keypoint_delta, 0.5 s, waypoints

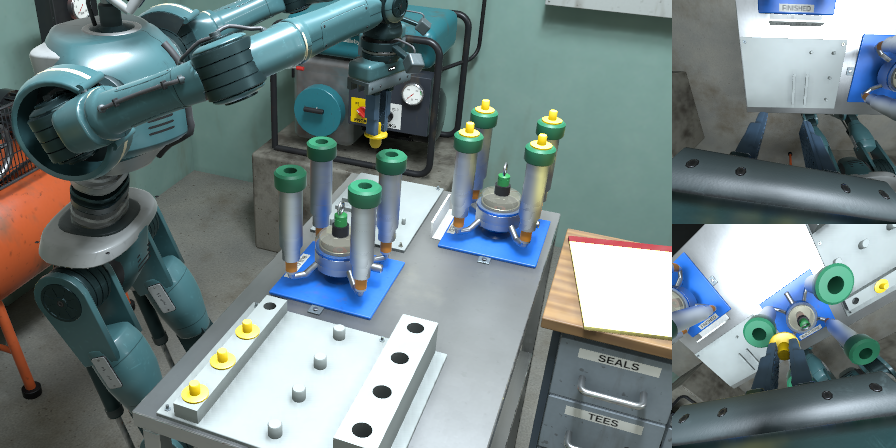R 80 479 1185, -1 100 0, -68 -1 -74, 14. L 103 511 1486, 1 100 -1, -56 0 -83, 42. Base. Camera 783, 1 49 87, 100 -2 0

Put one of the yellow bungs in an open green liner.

R531512526493499490513500511 L500499500500501500500501500
